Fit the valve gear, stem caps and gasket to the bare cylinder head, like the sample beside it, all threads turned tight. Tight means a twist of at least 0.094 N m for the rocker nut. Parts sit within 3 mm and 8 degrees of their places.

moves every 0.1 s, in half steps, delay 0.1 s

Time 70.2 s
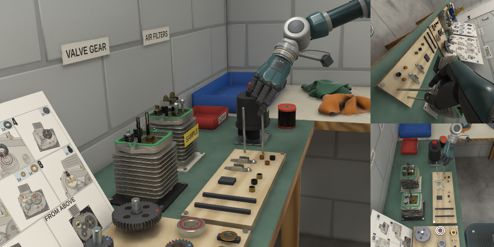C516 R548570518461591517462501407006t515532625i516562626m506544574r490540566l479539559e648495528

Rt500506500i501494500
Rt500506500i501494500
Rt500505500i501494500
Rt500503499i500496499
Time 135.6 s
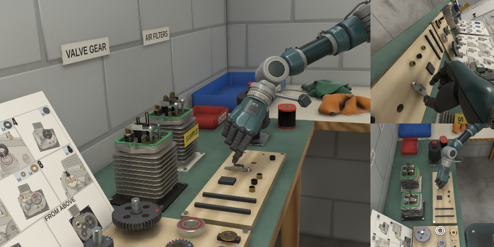C516 R529592494464592515462500407015t515526624i516567625m506544574r490541566l478539559e625517531

R502522496e493504500
R500516497
R499510498
hold
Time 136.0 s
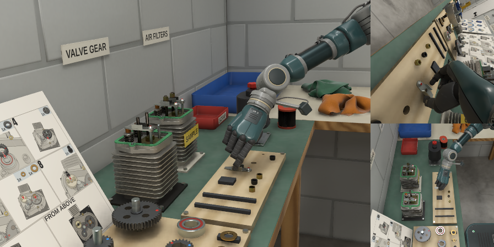C516 R529597494464592515462500408016t515525624i515568625m506544574r490541566l478539559e623518531

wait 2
R500500497
hold
R500500497498500501500
hold
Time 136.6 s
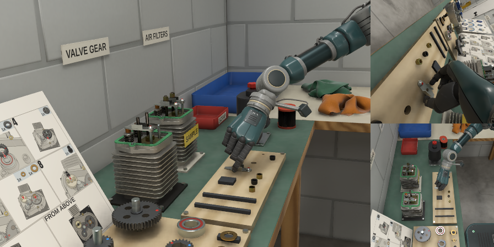C516 R528598494464592515462500407016t515525624i515568625m506544574r490541566l478539559e623519531

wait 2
Rt500505500i499497500
hold
Rt500505500i500496500
Rt500504500i500496500
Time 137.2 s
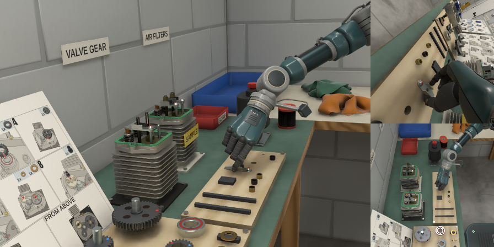C516 R528598494463592514462499407012t515528624i515566625m506543574r490541566l478539559e623519531

Rt500504500i500496500
Rt500504500i500496500
Rt500503499i500498499
Rt501507498i501494498m500500498r500500498l500501498
Rt501508497i501492497m500500497r500500497l501500497
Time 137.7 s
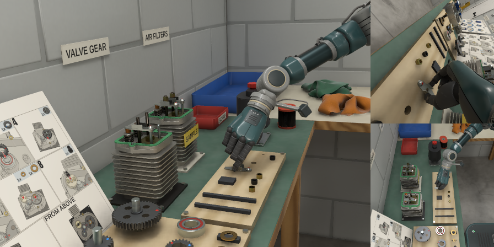C516 R529598494463592514462499407007t515531625i515563625m506544574r490541566l478539559e623519531

Rt501508498m500500497l501501497
Rt501508498i501492498m500500497r500500497l501501497
Rm500500497r500500497
Rm500500497r500500497l500500498
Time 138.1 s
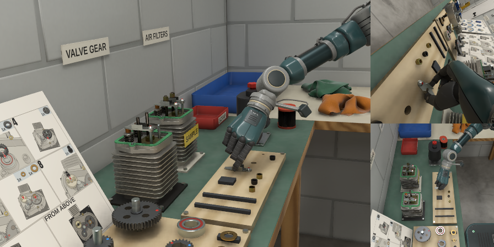C516 R528598494463592514462499407006t515532624i515562625m506544571r490541563l479540556e623519531

Rm500500497r500500497l500500498
hold
R499490496m500500497r500501497l500501498
R498476497
R483456493m500500497r500501498l500501498
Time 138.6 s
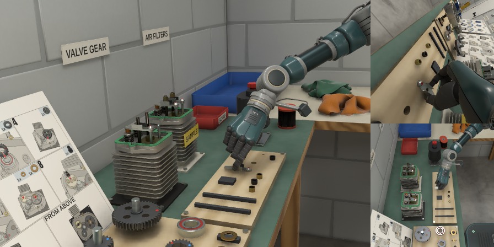C516 R528597494463592514462499407006t515532624i515563625m507544566r490541558l479541553e623519531

R459436483
R436420474m500501498r499501498l500501499
R424412472
R422406472
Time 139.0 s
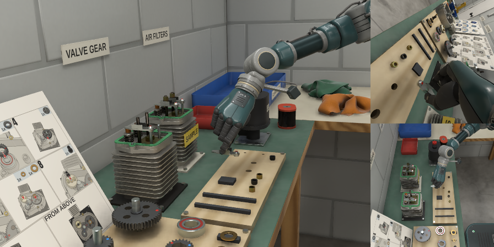C516 R521585492463592514462499408006t515532624i515563625m507544564r490542557l478542551e619518532

R422404472
R422404472e422484496
R423406471
R422410472
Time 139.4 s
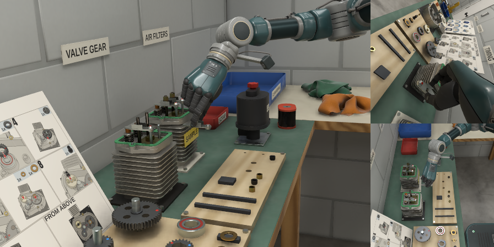C516 R502564486464592515462499408007t515532624i515563625m507545563r490542556l478542551e604517531

R422422472502500499500
R419442471
R418470470
R430496473
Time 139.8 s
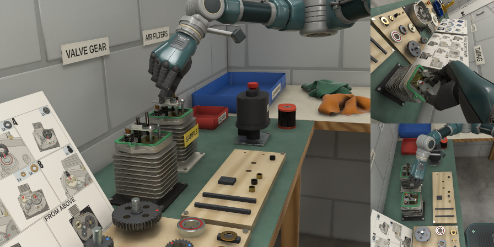C516 R487550481464592515462500408007t515532624i515563625m507545563r490542556l478542551e586513527

R457516481
R481520491
R498512497
hold
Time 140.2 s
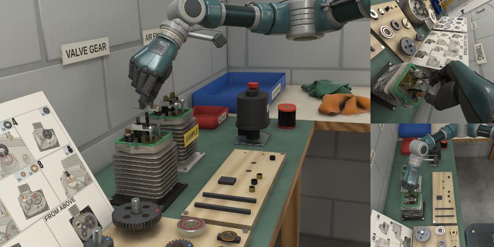C516 R477552478464592515462500408007t515532624i515563625m507545563r490542556l478542551e576515523

hold
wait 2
R499506498499500498500
R499514498498500494500
R499520498
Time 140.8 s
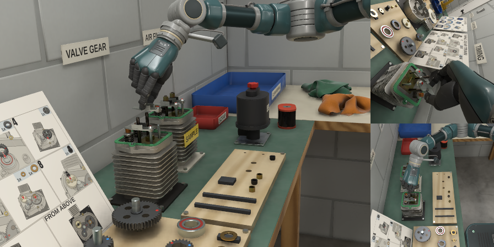C516 R477552478464592515462500408007t515532624i515563625m507545563r490542556l478542551e576515522

R500520497
R502522499
R503524498
R500520497
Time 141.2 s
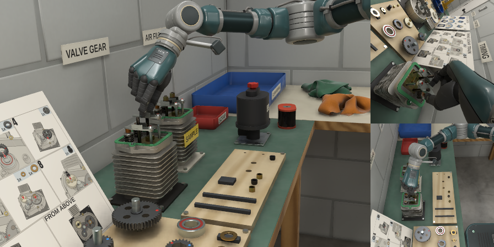C516 R477557478467593514462500408007t515532624i515563625m507545563r490542556l478542551e575517522

R500514497
hold
hold
hold
